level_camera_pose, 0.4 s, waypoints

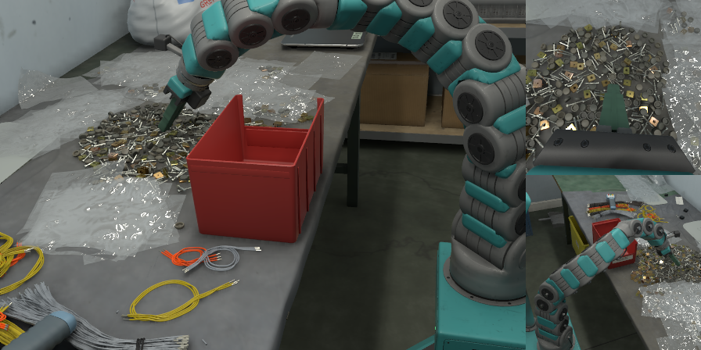R -217 469 1076, -51 79 35, 57 0 82, 0. Camera 1239, -3 48 88, 100 6 0
R446617519449579535557500582000

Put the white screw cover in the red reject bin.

R446618519449579535556500583000
